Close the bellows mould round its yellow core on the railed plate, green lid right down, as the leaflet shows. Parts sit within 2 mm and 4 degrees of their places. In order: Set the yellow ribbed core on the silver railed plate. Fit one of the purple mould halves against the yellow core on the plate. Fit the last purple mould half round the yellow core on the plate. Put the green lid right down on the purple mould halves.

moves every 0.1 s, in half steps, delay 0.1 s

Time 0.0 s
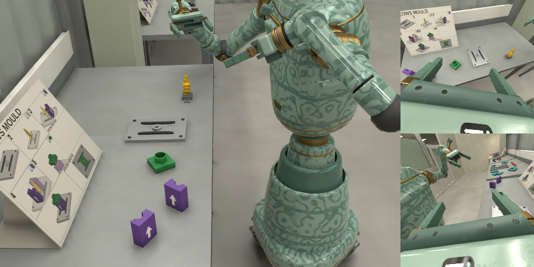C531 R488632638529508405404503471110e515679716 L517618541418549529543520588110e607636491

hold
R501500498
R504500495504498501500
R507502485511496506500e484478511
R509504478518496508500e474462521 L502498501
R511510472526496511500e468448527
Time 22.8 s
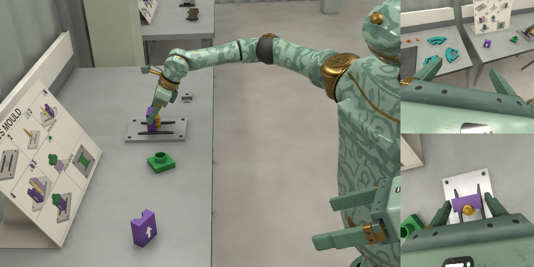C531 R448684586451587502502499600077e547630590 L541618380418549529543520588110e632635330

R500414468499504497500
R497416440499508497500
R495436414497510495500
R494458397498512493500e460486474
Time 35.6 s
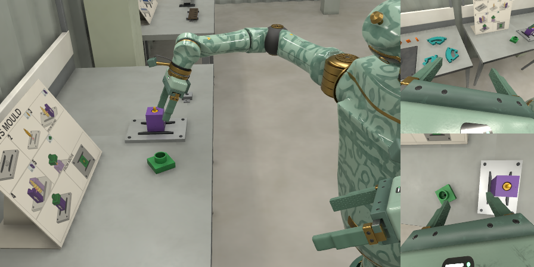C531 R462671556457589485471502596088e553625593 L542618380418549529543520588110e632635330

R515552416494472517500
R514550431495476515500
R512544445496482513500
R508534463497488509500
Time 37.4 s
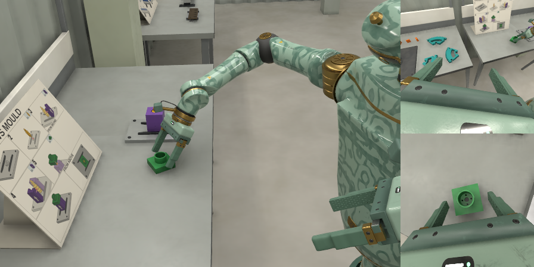C531 R460695535450582472451500587091e546630590 L541618380418549529543520588110e632636330

R495508496500500500460
R498504499500500500460
R500502500500500500460
R500500500500500500460
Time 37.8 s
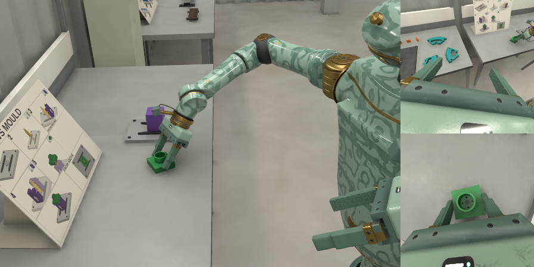C531 R459697535450582472451500587064e544630588 L541618380418549529543520588110e632635330

R500500500500500500490
R500500500500500500490
R500500500500500500490
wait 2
R501488504
R499472510502504501500
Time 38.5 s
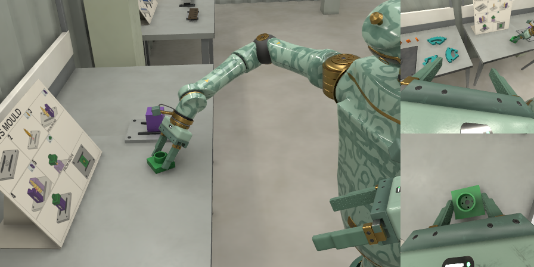C531 R459696535450582472451500587064e544630589 L541618380418549529543520588110e632636330

R496452526503510499500
R494436544501516498500
R492422563501522498500
R490420575501526498500
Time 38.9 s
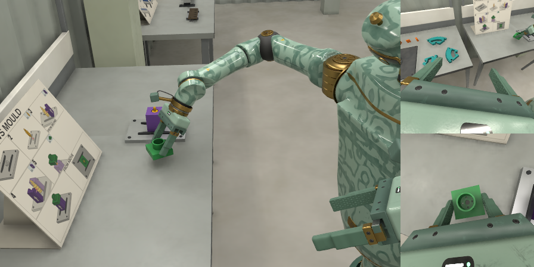C531 R457684543448583478461500592064e548627591 L541618380418549529543520588110e632636330

R488422582503528497500
R486426588503530499500
R485436596502530501500
R485448604501532503500
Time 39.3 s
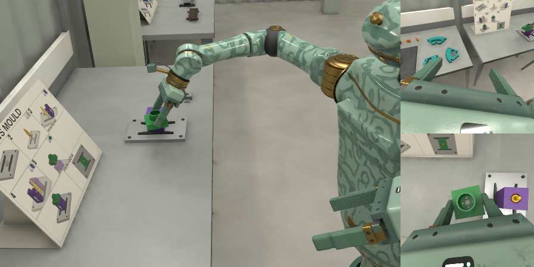C531 R454669562446583490481499598064e552625593 L541618380418549529543520588110e632636330

R483466608501530503500
R483484604501528503500
R487514584501522503500
R491538558501514503500
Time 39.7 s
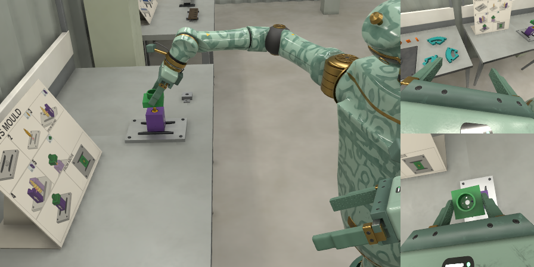C531 R451666582444583501500499600064e554625594 L541618380418549529543520588110e632636330

R497544528
R499536508
R500520500
hold
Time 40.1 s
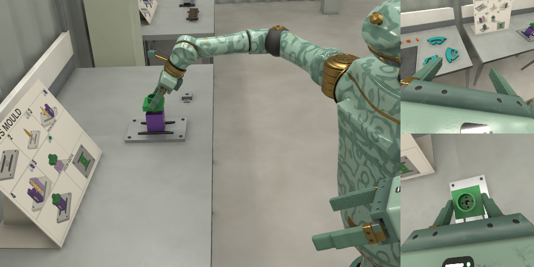C531 R450673586443582503502499600064e554626594 L541618380418549529543520588110e632636330

R502500501500502500500
hold
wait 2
R503500499500498500500
R503504499499498502500
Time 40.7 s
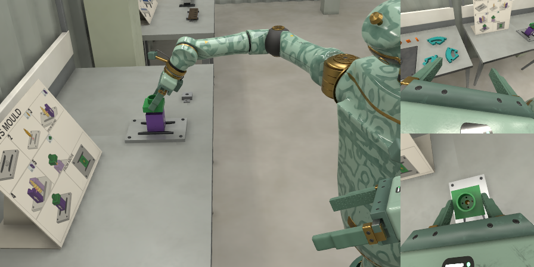C531 R451673586443582503503499600064e554626594 L541618380418549529543520588110e632635330

R502506501
R502508501
R500508500
R500508500
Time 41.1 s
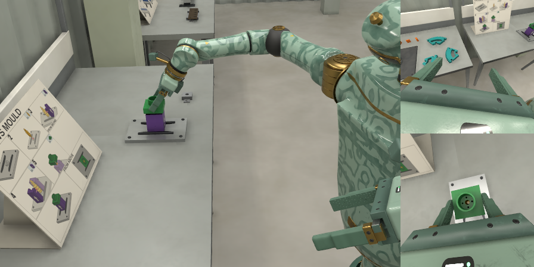C531 R451675586443582502502499600064e554626594 L541618380418549529543520588110e632635330

R500508500
R502508501
R502508501
R502510501
